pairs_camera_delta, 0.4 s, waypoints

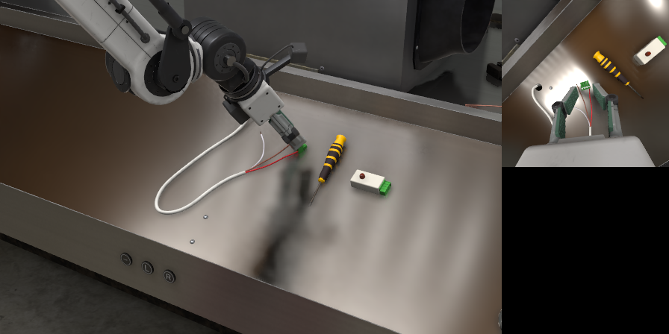R 66 -55 1368, 48 46 75, 44 61 -66, 31. Camera 1560, -1 -88 -47

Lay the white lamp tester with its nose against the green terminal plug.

position x=+44 y=+16 z=-40 rotation rx=+7.2 ry=+0.3 rz=+23.1 grip=+12
